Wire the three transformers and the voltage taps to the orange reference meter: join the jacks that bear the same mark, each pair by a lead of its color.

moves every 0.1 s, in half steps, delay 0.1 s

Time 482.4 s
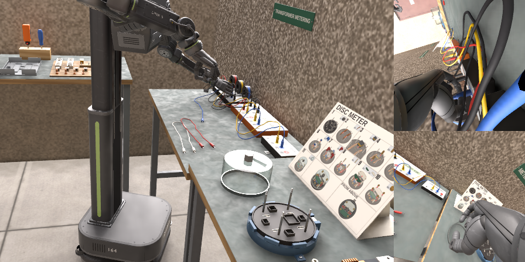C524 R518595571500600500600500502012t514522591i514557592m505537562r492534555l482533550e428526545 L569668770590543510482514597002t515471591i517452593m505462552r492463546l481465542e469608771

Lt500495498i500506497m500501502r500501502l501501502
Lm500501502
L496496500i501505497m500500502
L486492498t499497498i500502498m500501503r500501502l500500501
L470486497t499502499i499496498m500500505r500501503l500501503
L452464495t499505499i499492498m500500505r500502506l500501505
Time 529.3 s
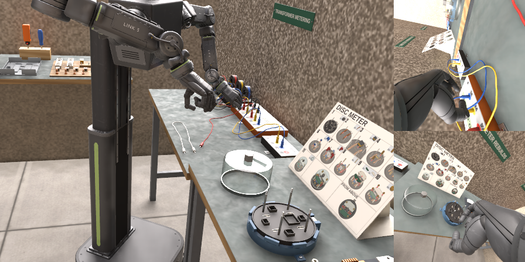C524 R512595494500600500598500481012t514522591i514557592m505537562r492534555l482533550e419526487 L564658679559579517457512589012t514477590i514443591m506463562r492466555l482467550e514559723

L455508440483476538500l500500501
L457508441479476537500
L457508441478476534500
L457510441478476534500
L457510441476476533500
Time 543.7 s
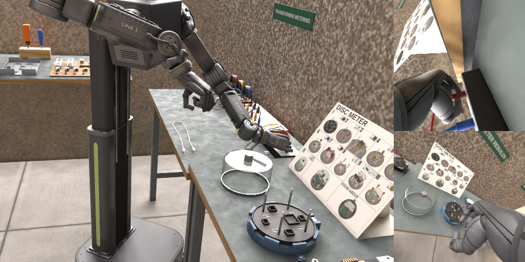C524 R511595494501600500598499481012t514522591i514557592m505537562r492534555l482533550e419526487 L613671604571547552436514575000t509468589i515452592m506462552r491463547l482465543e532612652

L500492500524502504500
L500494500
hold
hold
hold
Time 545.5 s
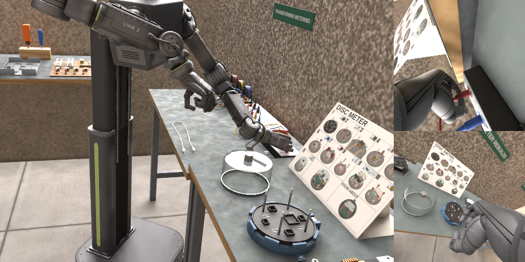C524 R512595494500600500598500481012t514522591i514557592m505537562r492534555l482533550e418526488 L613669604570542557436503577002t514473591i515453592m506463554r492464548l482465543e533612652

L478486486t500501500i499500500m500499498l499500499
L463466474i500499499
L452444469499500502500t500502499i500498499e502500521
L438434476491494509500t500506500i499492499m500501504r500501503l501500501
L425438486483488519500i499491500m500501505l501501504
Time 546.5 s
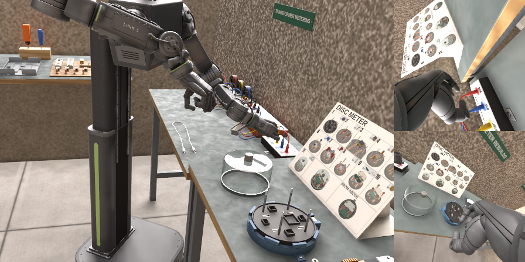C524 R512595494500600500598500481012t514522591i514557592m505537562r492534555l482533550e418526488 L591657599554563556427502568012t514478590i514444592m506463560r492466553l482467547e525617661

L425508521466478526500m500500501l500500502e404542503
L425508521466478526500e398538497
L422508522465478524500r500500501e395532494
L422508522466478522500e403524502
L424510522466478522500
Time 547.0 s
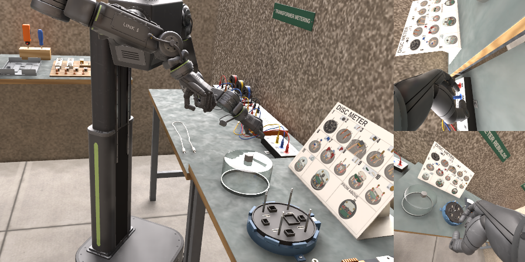C524 R512595494500600500598500481012t514522591i514557592m505537562r492534555l482533550e418526488 L574659602531585543417502555011t514477591i514444592m505463562r492466555l482467550e504626662

L425510521464478521500
L425510521462478520500
L422512522461476518500
L422512522462478516500
L420512521462478516500
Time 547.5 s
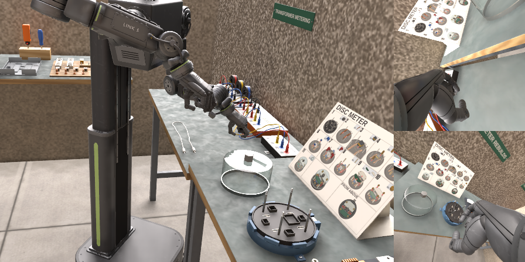C524 R512595494500600500598500481012t514522591i514557592m505537562r492534555l482533550e419526488 L557661606511597521408502540011t514477591i514444592m505463562r492466556l482467550e487628667

L422512522460478515500
L422512522458478514500
L422512522459478512500
L422512522460478510500e411460545
L419514523459478508500
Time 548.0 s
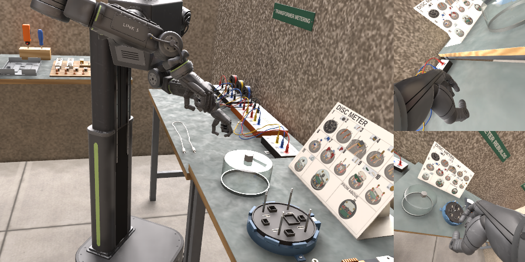C524 R512595494500600500598500481012t514522591i514557592m505537562r492534555l482533550e419526487 L540664609499600493403501524011t514477591i514444592m505463562r492466556l482467550e468623675

L419516523457478507500
L419516523458478505500e416442541
L420518521458478505500
L422522522459480503500
L437534517466484502500
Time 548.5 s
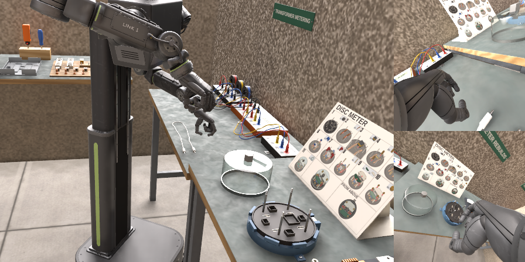C524 R512595494500600500598500481012t514522591i514557592m505537562r492534555l482533550e419526487 L523667612498593462400501507011t514477591i514444592m505463562r492466556l482467550e449612684

L455542512478488501500
L475534506487492500500
hold
hold
hold
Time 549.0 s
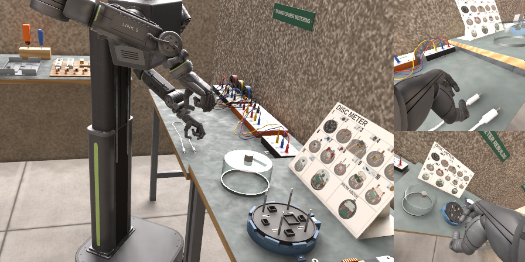C524 R511595494500600500598500481012t514522591i514557592m505537562r492534555l482533550e419526487 L513673614501585447400500499011t514477591i514444592m505463562r492466556l482467550e439606683

hold
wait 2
L504502502
hold
hold
L502500501
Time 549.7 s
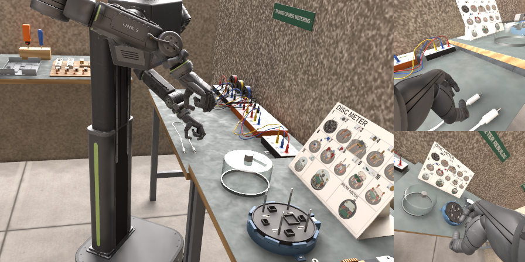C524 R511595494500600500598500481012t514522591i514557592m505537562r492534555l482533550e419526487 L514674614501585447400500499011t514477591i514444592m505463562r492466556l482467550e440606683

hold
hold
L501518483
L504536467500498500500
L504548462500496500500
L503548469
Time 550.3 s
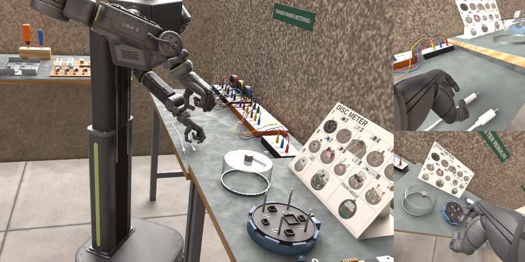C524 R511595494500600500598500481012t514522591i514557592m505537562r492534555l482533550e419526487 L514678611501585447400500498011t514477591i514444592m505463562r492466556l482467550e440608680

L501534483
L501518494
hold
hold
hold
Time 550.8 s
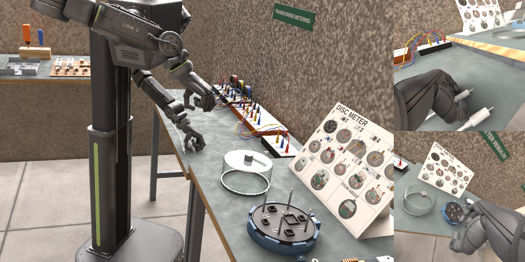C524 R512595494500600500598500481012t514522591i514557592m505537562r492534555l482533550e419526487 L515683607502585447400500497011t514477591i514444592m505463562r492466556l482467550e440611673

Lt500497500i500503500
Lt501495500i501505500
Li501505500
Lt500497500i501506500
Li501505500
Lt500499500i501506500
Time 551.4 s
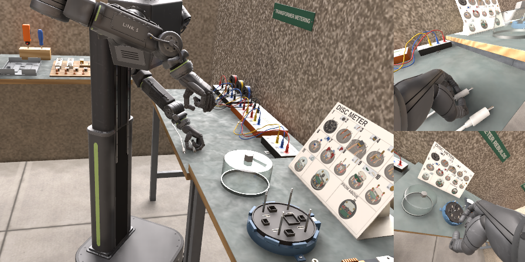C524 R512595494500600500598500481012t514522591i514557592m505537562r492534555l482533550e419526487 L514683607502585447400500497004t515473591i515449592m505463562r492466556l482467550e440611673

Lt500500498i500502498r500500499
Lt500496497i500504496m500500498r500500498l500500498
Lt501493496i501506495m500500497r500500497l501500498
L499492502t501492497i502508496
L501482503m500500497r500500498l501500498
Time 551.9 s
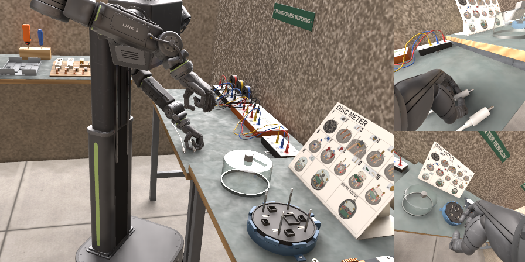C524 R512595494500600500598500481012t514522591i514557592m505537562r492534555l482533550e419526487 L514683607502585447400500497003t514473589i516452591m505463560r492466554l482467549e440611673

L501468503r500500498
L501458503t501492497i500508496m500500497r500500498l500500498
L500454500r500500498l500500498e494488519
L499456502e499490522
L500468500m500500498r500500498l500500498e501494518
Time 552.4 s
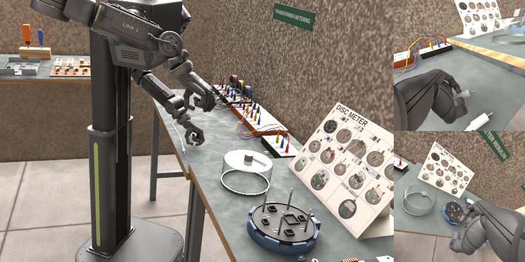C524 R512595494500600500598500481012t514522591i514557592m505537562r492534555l482533550e419526487 L515677607502585447400500497002t514472590i516453591m505463556r492467551l483467546e439609675

hold
hold
Lm500499498r500499499l500499499
hold
L503498503t502490496i502509495
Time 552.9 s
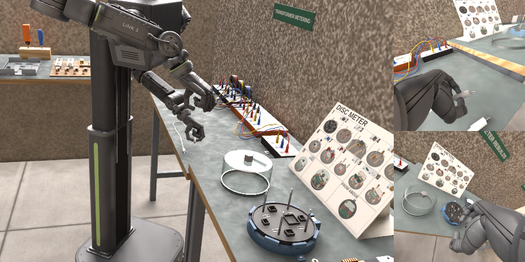C524 R512595494500600500598500481012t514522591i514557592m505537562r492534555l482533550e419526487 L514673607502585447400500497002t514472590i516453591m505462554r492466549l482467544e439609677

L515492511506504501500t503485492i503514491r499499499l500499499e523506522
L529482522515508500500i501515490e542512539
L549474533527514499500t504483491i499515490
L562468542534520498500r500499499
L570468545539522496500
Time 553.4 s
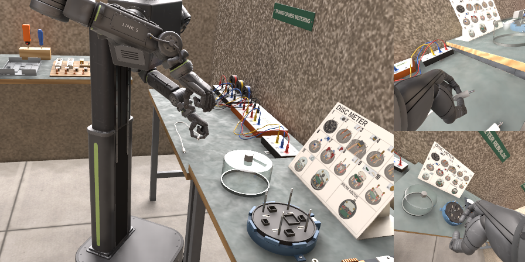C524 R511595494501600500598499481012t514522591i514557592m505537562r492534555l482533550e419526487 L520670611499590456400500502001t513472590i516454591m505462553r491465548l482465543e445610683

L573470547539522496500
L573472547540522494500
L573474547540522494500
L571476548539524491500
L571478548540522490500
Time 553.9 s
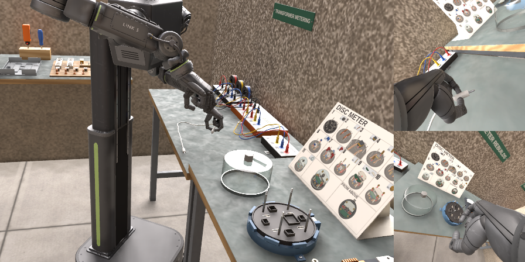C524 R512595494500600500598500481012t514522591i514557592m505537562r492534555l482533550e419526487 L535664622498599484402501519001t513472590i516454591m505462553r492464547l482465543e464615692

L571478548538522489500
L571480548539522487500e581494526
L571480548537522486500
L570482549538522484500
L570484549538522484500
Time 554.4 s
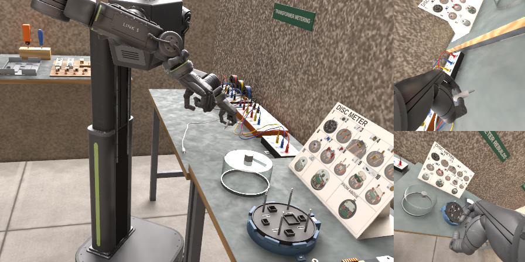C524 R512595494500600500598500481012t514522591i514557592m505537562r492534555l482533550e419526487 L551660633507599512407502536001t513472590i516454591m505462553r492464547l482465543e482614697

L568484549537522482500
L568484549536522479500
L568484549534522478500
L568484549534522478500
L568484549534522478500
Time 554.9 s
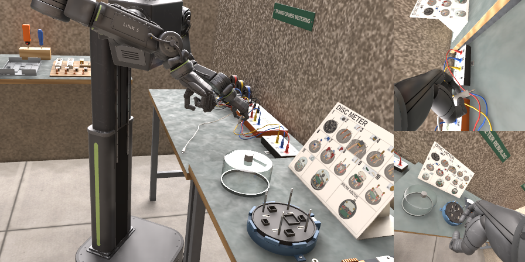C524 R512595494500600500598500481012t514522591i514557592m505537562r492534555l482533550e419526487 L567656644524590536414503551001t513472590i516454591m505462553r492464547l482465543e494610702

L567486550533522476500
L567486550532522473500
L567486550530522472500
L567486550530522472500
L566488552530522472500
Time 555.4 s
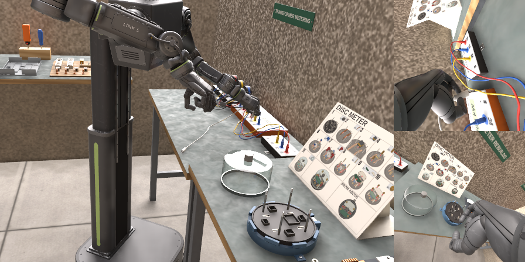C524 R512595494500600500598500481012t514522591i514557592m505537562r492534555l482533550e419526487 L583653655547573550424504565001t513472590i516454591m505462553r492464547l482465543e500605706

L565496551528522471500
L556520545522518475500
L543546535516514479500e499518482
L523562522510508487500
L507562508
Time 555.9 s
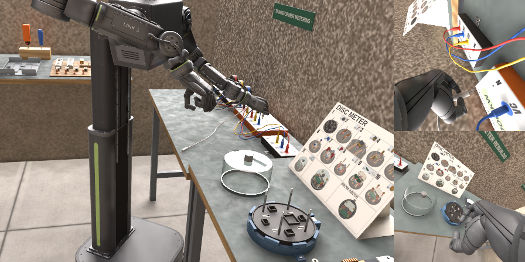C524 R512595494500600500598500481012t514522591i514557592m505537562r492534555l482533550e419526487 L596656664565553554435504576001t513472590i516454591m505462553r492464547l482465543e503603707

L499544502501502498500
L498524499
hold
hold
hold
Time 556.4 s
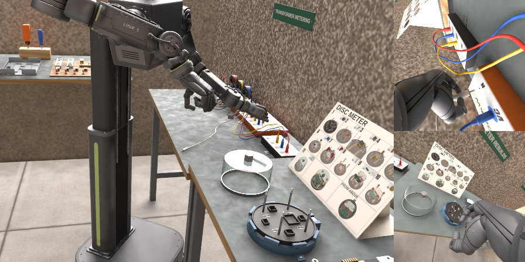C524 R512595494500600500598500481012t514522591i514557592m505537562r492534555l482533550e419526487 L597663665567551554436504577001t513472590i516454591m505462553r492464547l482465543e501608703

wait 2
L497498501
L496496500
hold
L497498501
hold
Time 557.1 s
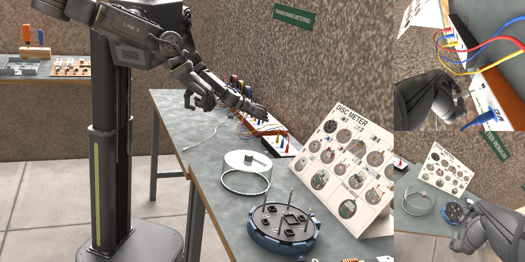C524 R512595494500600500598500481012t514522591i514557592m505537562r492534555l482533550e419526487 L597663664567552553436504577001t513472590i516454591m505462553r492464547l482465543e501608703

hold
L497502501503500493500
L498504499507500485500
L498506499510498478500
L498504499510498478500
L498504499509498484500
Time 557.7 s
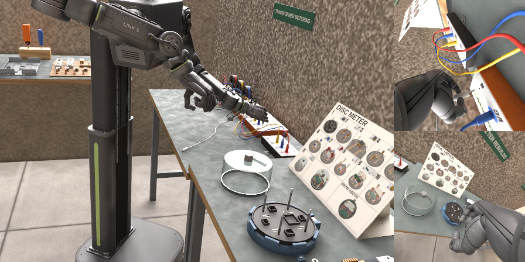C524 R512595494500600500598500481012t514522591i514557592m505537562r492534555l482533550e419526487 L597663664570545555436506577001t513472590i516454591m505462553r492464547l482465543e499611700

hold
hold
hold
hold
hold
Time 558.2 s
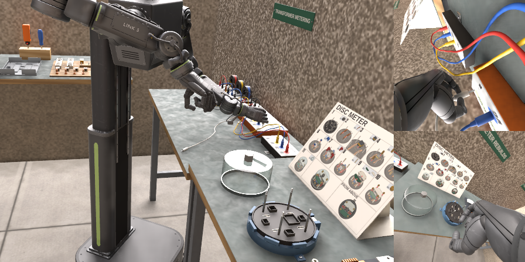C524 R512595494500600500598500481012t514522591i514557592m505537562r492534555l482533550e419526487 L597664664572538557436507576001t513472590i516454591m505462553r492464547l482465543e497613697

L498502504
L498506504
L498508504
L497508501t502484491i503516489r500499500
L497508501
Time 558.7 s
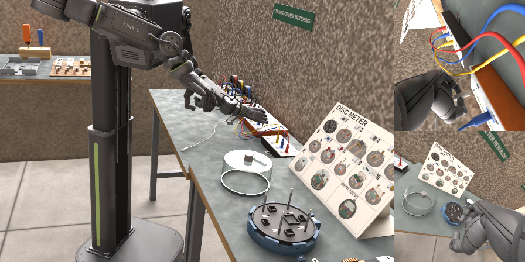C524 R512595494500600500598500481012t514522591i514557592m505537562r492534555l482533550e419526487 L597665665572538557436507576001t513472590i516454591m505462553r492464547l482465543e497613697

L497508501
L497508501
L499508502
Lt505483491
hold
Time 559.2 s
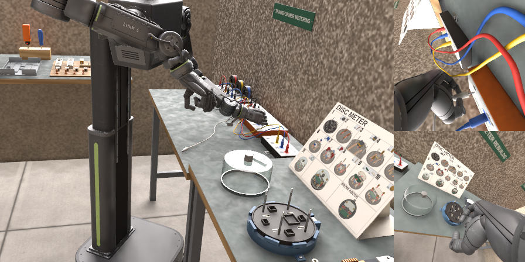C524 R512595494500600500598500481012t514522591i514557592m505537562r492534555l482533550e419526487 L597666665573538557436507576001t511471590i516454591m505462553r492464547l482465543e497614696

hold
hold
hold
hold
hold
L497492501
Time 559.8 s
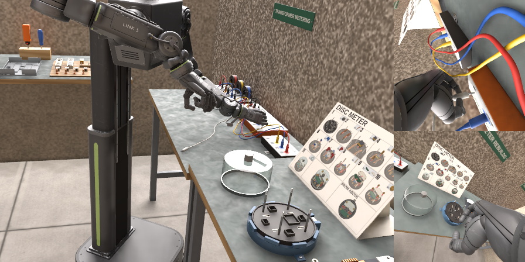C524 R512595494500600500598500481012t514522591i514557592m505537562r492534555l482533550e419526487 L597666664573538557436507576001t511471590i516454591m505462553r492464547l482465543e497614696

L497484501
L499484502
Lt504487494i502512493
Lt504488494
L497496501
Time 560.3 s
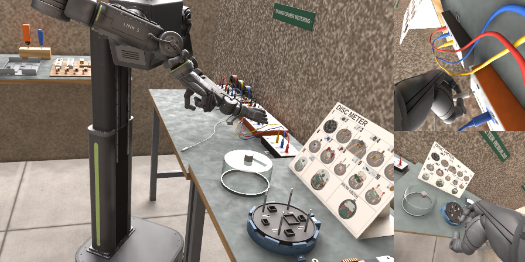C524 R512595494500600500598500481012t514522591i514557592m505537562r492534555l482533550e419526487 L597665665572538557436507576001t512471590i516454592m505462553r492464547l482465543e497613697

hold
hold
hold
hold
hold
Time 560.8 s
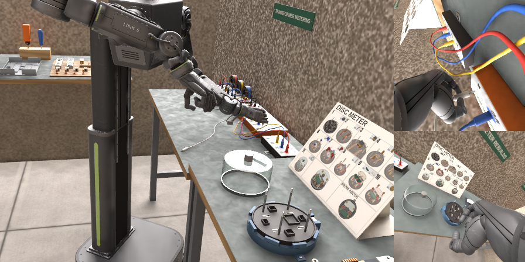C524 R512595494500600500598500481012t514522591i514557592m505537562r492534555l482533550e419526487 L597664664572538557436507576001t513472590i516454592m505462553r492464547l482465543e497613697

L500500500
L501502498
L501506498
L499508497
L498508499
L498508499
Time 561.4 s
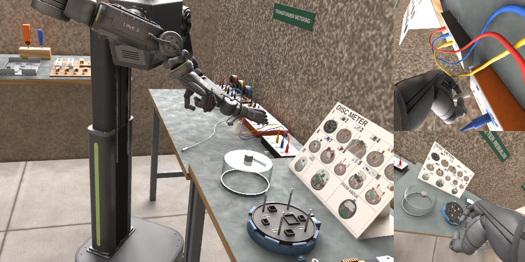C524 R512595494500600500598500481012t514522591i514557592m505537562r492534555l482533550e419526487 L597665664572538557436507576001t513472590i516454592m505462553r492464547l482465543e497614696

L497508501
L499508502498500499500
L498504504492502499500
L498502505487502499500
L498500505489502499500t504486493i503514492
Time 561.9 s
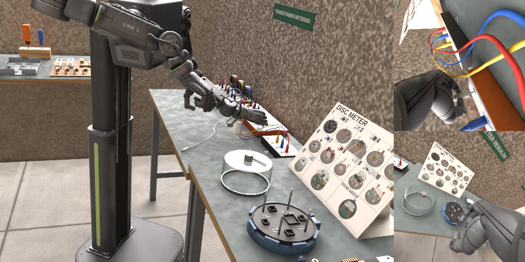C524 R512595494500600500598500481012t514522591i514557592m505537562r492534555l482533550e419526487 L597667664573539556436509576001t512472590i516454592m505462553r492464547l482465543e497615695

Lt504484491i503515490
Lt505483490i504516489
hold
L497500501
hold
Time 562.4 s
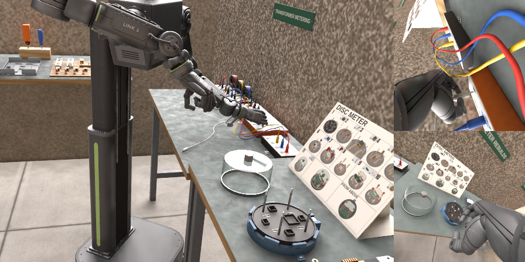C524 R512595494500600500598500481012t514522591i514557592m505537562r492534555l482533550e419526487 L597667664573541554437512576001t512472590i516454592m505462553r492464547l482465543e497614696

Lt505480488i505519486
L499502502t506473479i506524477
L498502504t507472478i507525476
L498506504498500499500t507471478
L498510504496500500500t507472478i507526475
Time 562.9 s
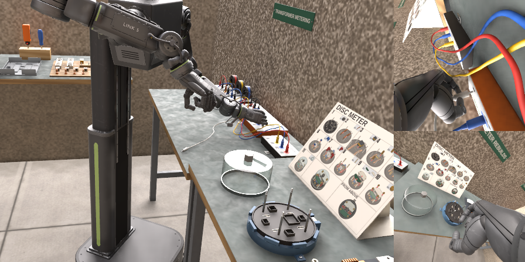C524 R512595494500600500598500481012t514522591i514557592m505537562r492534555l482533550e419526487 L597667664573541554437512576000t512471590i516453592m505462553r492464547l482465543e497614696

L498514504489500499500
L498520504483500499500
L498524504477500496500
L498528504473500496500
L498528504
